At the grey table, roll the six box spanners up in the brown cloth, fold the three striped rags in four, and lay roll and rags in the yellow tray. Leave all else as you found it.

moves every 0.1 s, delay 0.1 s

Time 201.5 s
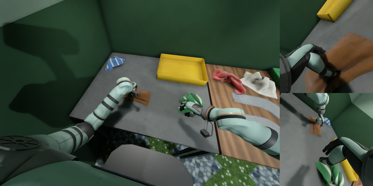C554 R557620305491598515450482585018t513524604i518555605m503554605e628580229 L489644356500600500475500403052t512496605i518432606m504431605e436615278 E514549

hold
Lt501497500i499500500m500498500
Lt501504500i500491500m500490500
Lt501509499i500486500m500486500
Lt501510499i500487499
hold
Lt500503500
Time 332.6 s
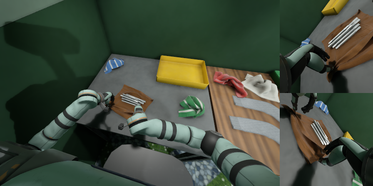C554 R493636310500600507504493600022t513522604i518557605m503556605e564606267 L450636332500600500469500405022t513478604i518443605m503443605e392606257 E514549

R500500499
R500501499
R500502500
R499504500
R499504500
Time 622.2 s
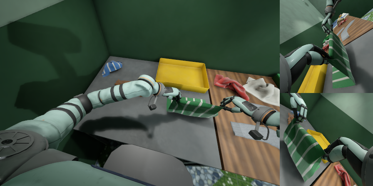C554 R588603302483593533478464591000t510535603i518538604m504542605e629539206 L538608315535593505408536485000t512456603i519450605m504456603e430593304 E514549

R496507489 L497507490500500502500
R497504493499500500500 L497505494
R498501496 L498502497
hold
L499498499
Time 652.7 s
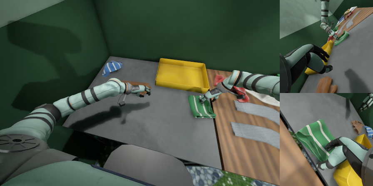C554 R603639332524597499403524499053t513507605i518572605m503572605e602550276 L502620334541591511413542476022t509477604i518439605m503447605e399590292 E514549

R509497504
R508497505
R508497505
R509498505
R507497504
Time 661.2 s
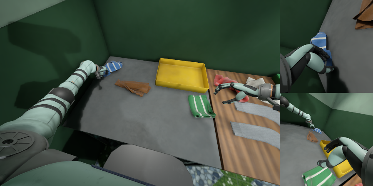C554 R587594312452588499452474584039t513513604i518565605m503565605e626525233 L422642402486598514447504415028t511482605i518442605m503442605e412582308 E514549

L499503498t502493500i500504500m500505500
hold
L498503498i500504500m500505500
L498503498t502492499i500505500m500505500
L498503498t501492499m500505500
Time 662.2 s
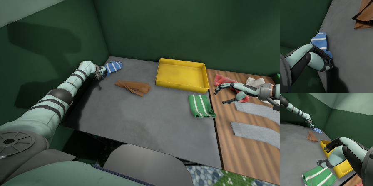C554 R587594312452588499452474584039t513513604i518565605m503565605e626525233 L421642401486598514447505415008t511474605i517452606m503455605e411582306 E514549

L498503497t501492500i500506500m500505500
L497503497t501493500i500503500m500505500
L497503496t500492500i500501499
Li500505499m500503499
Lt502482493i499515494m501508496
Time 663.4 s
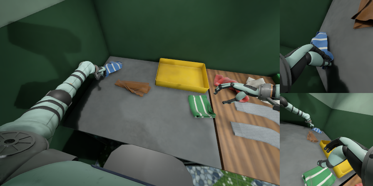C554 R587594312452588499452474584039t513513604i518565605m503565605e626525233 L421641401486598515447505415000t511465606i519456606m503459607e410583305 E514549

L499500498
L500497498
L500493499
L501488499t506464481i495526486m502514491
L502484498501500499500t504471487i496521489m501512493
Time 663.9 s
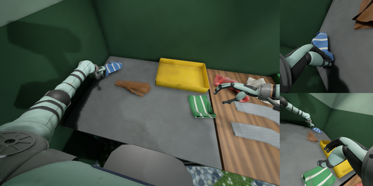C554 R587594312452588499452474584039t513513604i518565605m503565605e627524232 L421640400486598514447505415000t511466606i519456606m503459607e409582304 E514549

L503482498502500498500t503479492i497516493m501509495
L504480498503499496500
L504478498504499495500
L505477499505499495500
L505478498504499495500
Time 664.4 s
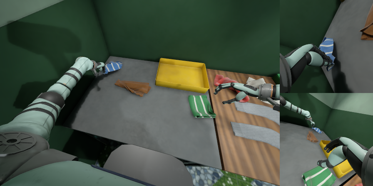C554 R587594312452588499452474584039t513513604i518565605m503565605e627524232 L424628400493598520449514415000t510463605i519462604m502459607e402582301 E514549

L505481498504499495500
L504486498
L502490499502500498500
hold
L500497499
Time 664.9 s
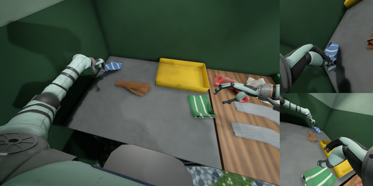C554 R587594312452588499452474584039t513513604i518565605m503565605e627524232 L426622400498597525451520415000t510463605i519462604m502459607e400582299 E514549

hold
hold
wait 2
L501495499501500499500
L503490500502499498500
L504482501503498497500
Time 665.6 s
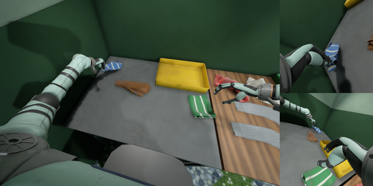C554 R587594312452588499452474584039t513513604i518565605m503565605e627524232 L426621400499597526451522416000t510463605i519462604m502459607e399581299 E514549

L505476502504498497500
L506472503505498496500
L508469503506498495500
L508468503506498495500
L508468503506498495500
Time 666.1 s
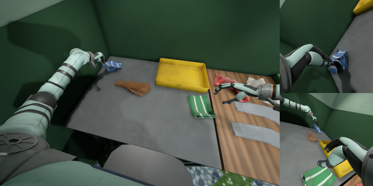C554 R587594312452588499452474584039t513513604i518565605m503565605e627524232 L430607403505594534456533416000t510463605i519462604m502459607e397579299 E514549

L509467502506498495500
L509467501506499495500
L510466500506500495500
L512465499506501494500
L513464497506502494500
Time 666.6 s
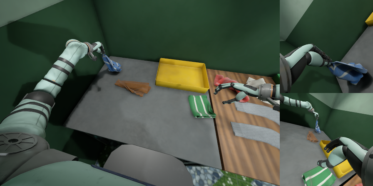C554 R587594312452588499452474584039t513513604i518565605m503565605e627524232 L435591404512589543461544419000t510463605i519462604m502459607e396577299 E514549

L513464496506502494500
L513465496506502494500
L513465495506502494500
L514465493506503495500
L515466491506503496500
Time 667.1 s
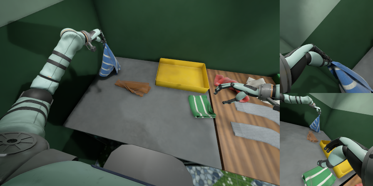C554 R587594312452588499452474584039t513513604i518565605m503565605e627524232 L443571403523582552465557426000t510463605i519462604m502459607e396575301 E514549

L515466490506503496500
L515466489506504497500
L514469489506504497500
L512473491505503497500
L509480493504502498500
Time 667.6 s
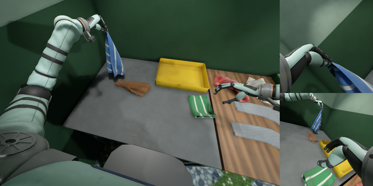C554 R587594312452588499452474584039t513513604i518565605m503565605e627524232 L451553398532574559464567435000t510463605i519462604m502459607e396572302 E514549

L506487495
L502493497501501499500
L500497498
hold
hold
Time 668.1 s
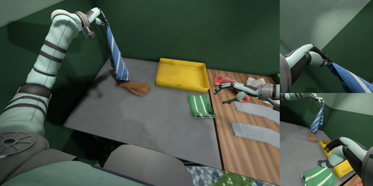C554 R587594312452588499452474584039t513513604i518565605m503565605e627524232 L454547396535571561464570439000t510463605i519462604m502459607e396571303 E514549

hold
hold
L501495498501501500500
L504490497
L507483496501503499500
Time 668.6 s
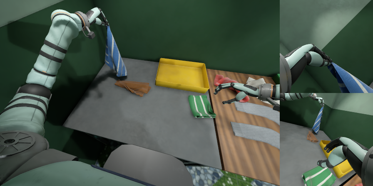C554 R587594312452588499452474584039t513513604i518565605m503565605e627524232 L455546396536571561464571439000t510463605i519462604m502459607e396570304 E514549

L510477494502504498500
L514475490503506499500
L517476487502507499500
L519481483501509499500
L522486478501511499500
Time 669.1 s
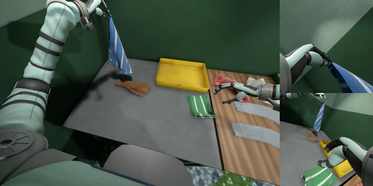C554 R587594312452588499452474584039t513513604i518565605m503565605e627524232 L461536392542568560460573445000t510463605i519462604m501459607e397566306 E514549

L524491474501513499500t505479491i497512494m503510494
L525494472500514500500t506475489i496514493m503511494e504502502
L525496472500514500500t506472486i496516491m503513492
L524496472500514500500t507469484i496518490m504514492
L522497472500515500500t507466481i496519488m503515491
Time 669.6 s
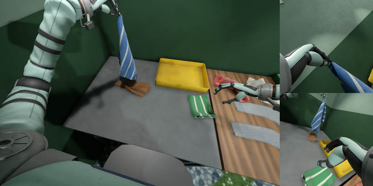C554 R587594312452588499452474584039t513513604i518565605m503565605e627524232 L475532378555567549449574456000t510462605i518463604m502458607e398565307 E514549

L520498473499516500500t508465480i496520487m502516490
L519499473499516501500
L518500474499516501500
L516500476499515501500
L514500478500513501500
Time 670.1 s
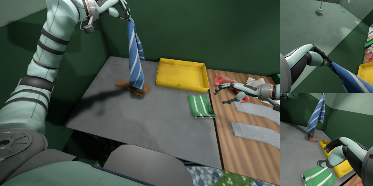C554 R587594312452588499452474584039t513513604i518565605m503565605e627524232 L487532363566569530437573472000t509462605i518463604m503458608e401565309 E514549

L510500483500510501500
L507499489499507500500t508468482i497518489m502515490
Lt508466480i496520488m502517490
L500499498500501500500t507472486i497516491m502514492
Lt506479491i498511494m501512493
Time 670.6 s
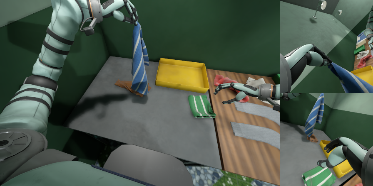C554 R587594312452588499452474584039t513513604i518565605m503565605e627524233 L492532355569570519433572482000t509462604i518463604m503458608e403566310 E514549

Lt505483493i498509496m501511494
hold
hold
B499499500
B493493500
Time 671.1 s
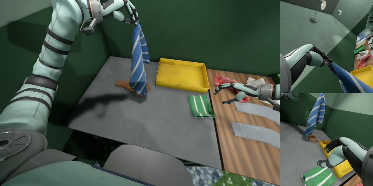C554 R587595312452588499452474584039t513513604i518565605m503565605e627524232 L492532356569570519433572483000t510462605i518463604m506456608e403566310 E514549

B482484500
B471475501
B463468501
B460465501
B462467501
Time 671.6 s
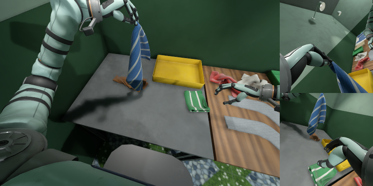C555 R592597312452588499451474583039t513513604i518565605m503565605e632526232 L496535355569569519433572482000t510462605i518463604m506456608e408567308 E514549

B469473500
B479482500
B491492500
hold
hold
